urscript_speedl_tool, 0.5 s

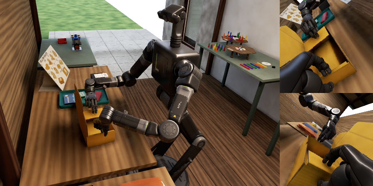R -259 846 1249, 14 82 -55, 20 -57 -80, 42, tips 14 17 124, 24 74 126, 6 75 125, -10 40 66, -22 39 60. L -162 830 1018, -2 100 2, 44 2 -90, 20, tips 15 -29 125, 24 -64 126, 7 -65 125, -10 -40 66, -21 -39 59. Base. Camera 1728, 2 48 87, 100 -5 0

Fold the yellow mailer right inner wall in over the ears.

speedl(in_tool([-0.001, 0.000, 0.010, 0.17, 0.00, 0.00]), a=5) # right
rq_move(190) # right
set_thumb([0.002, 0.011, -0.002]) # right
set_index([-0.002, -0.008, -0.002]) # right
set_middle([0.000, -0.004, -0.002]) # right
set_ring([0.000, 0.000, -0.005]) # right
set_little([0.001, 0.000, -0.003]) # right
speedl(in_tool([0.000, -0.001, 0.000, 0.00, 0.00, 0.00]), a=5) # left
rq_move(177) # left
set_thumb([0.000, 0.000, 0.000]) # left
set_index([0.000, 0.000, 0.000]) # left
set_middle([0.000, 0.000, 0.000]) # left
set_ring([0.000, 0.000, 0.000]) # left
set_little([0.000, 0.000, 0.000]) # left
set_base([0.000, 0.000, 0.000])
